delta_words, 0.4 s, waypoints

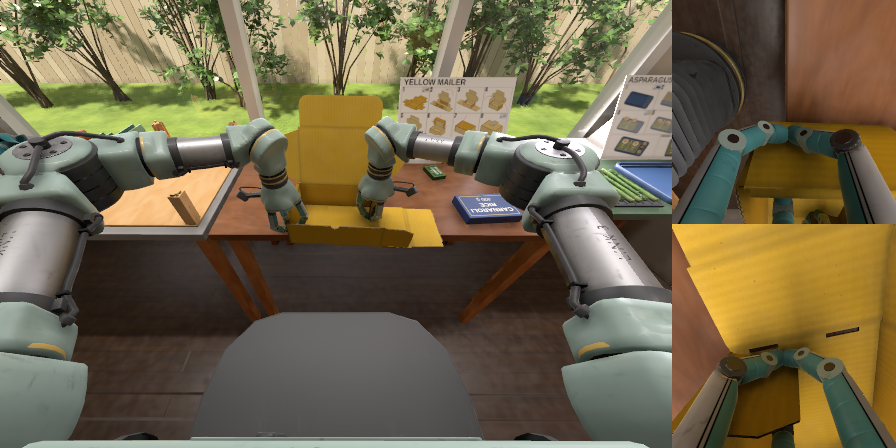R 106 463 479, -1 100 2, -73 1 -68, 0, tips 0 -7 145, 5 2 145, -9 3 146. L -124 445 417, 7 100 0, -49 3 87, 5, tips 0 11 143, 6 1 141, -12 -8 144. Base. Head 0 46. Camera 1224, 0 72 69, 100 0 0

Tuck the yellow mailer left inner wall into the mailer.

R right 2 down 20 near 1 tipnear 1 tipright 1 open 11t500514492i481489486m524488486 L right 2 down 5 away 1 tipaway 0 open 16t500509501i511491503m491496501 B500500500
